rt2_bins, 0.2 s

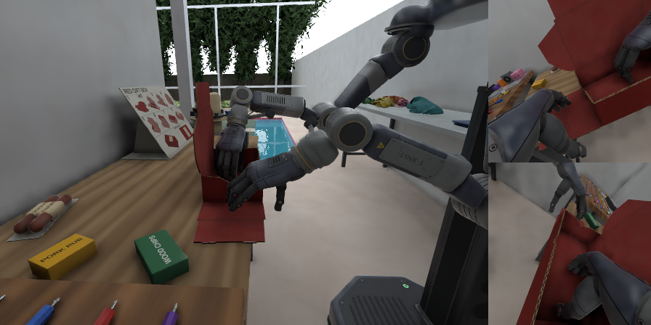R 595 -40 797, 1 -1 -100, 19 98 -1, 70, tips 15 4 124, 21 90 125, 4 89 125, -13 90 122, -27 90 109. L 531 177 812, 23 -20 -95, -97 -11 -21, 85, tips 15 4 125, 21 -96 126, 4 -97 125, -13 -96 122, -28 -97 106. Base. Camera 521 658 1064, 7 -95 -32, -100 -7 -1

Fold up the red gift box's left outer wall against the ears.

0 128 128 128 128 128 128 50 128 128 128 128 128 128 127 130 127 128 128 128 128 128 128 92 137 124 146 116 131 29 128 128 128 128 128 128 128 128 128 128 128 128 128 128 128 128 128 128
